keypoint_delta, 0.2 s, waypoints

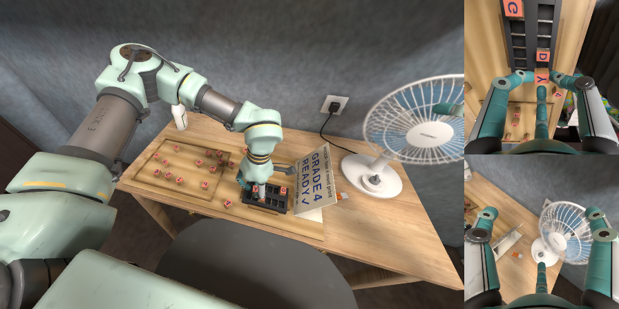R 419 157 239, -11 41 91, 99 15 6, 142, tips 0 -82 147, 71 41 147, -71 41 147. L 66 463 287, 0 100 0, 29 0 -96, 23, tips 0 21 147, 17 -11 146, -14 -8 145. Base. Head 16 47. Camera 545, 0 73 68, 100 0 0

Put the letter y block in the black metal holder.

R500500500500500500500500500 L501521498495500514507500486t500497499i497504498m500500501 B500500500
